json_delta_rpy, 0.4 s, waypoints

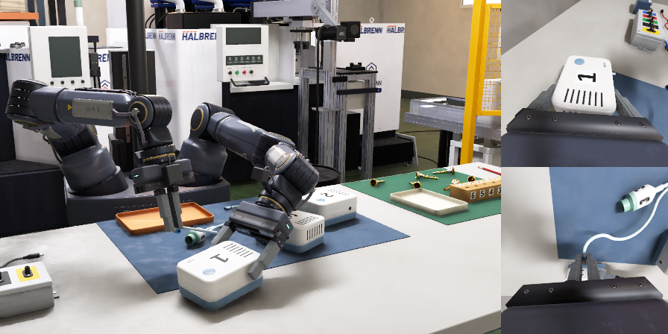R 653 -41 88, 29 12 -95, -38 93 0, 9. L 784 37 49, 39 -72 -58, -88 -47 0, 102. Camera 1726 -245 466, -92 31 -24, 32 95 0

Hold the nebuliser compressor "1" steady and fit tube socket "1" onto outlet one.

{"right": {"position": {"x": 2.7, "y": 4.8, "z": -13.9}, "rotation": {"roll": -0.2, "pitch": 0.5, "yaw": 0.0}, "grip": 0.00}, "left": {"position": {"x": -10.4, "y": 8.2, "z": -5.1}, "rotation": {"roll": -0.4, "pitch": -0.3, "yaw": -1.6}, "grip": 0.85}}
